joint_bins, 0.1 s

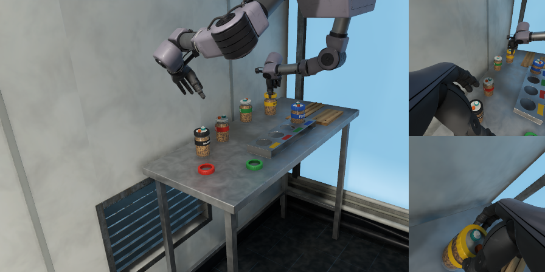R joints 3 -3 76 -38 -63 72, 465 -333 118, 1 1 -100, 51 -86 0, 57, tips 14 12 124, 24 84 125, 5 85 125, -12 43 56, -28 41 51. L joints -16 66 116 103 -58 -20, 352 331 322, -30 -40 -87, -77 64 -2, 86, tips 16 3 124, 25 -97 126, 5 -97 126, -15 -97 122, -38 -96 106. Torso joints 742. Base. Camera -513 1259 687, 63 -67 -39, -75 -66 -7

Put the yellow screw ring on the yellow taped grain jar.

140 126 113 128 107 161 113 128 128 128 128 128 128 128 128 128 128 128 128 128 128 128 128 128 128 128 128 128 229 128 128 128 128 128 128 128 128 128 128 128 128 128 128 128 128 128 128 128
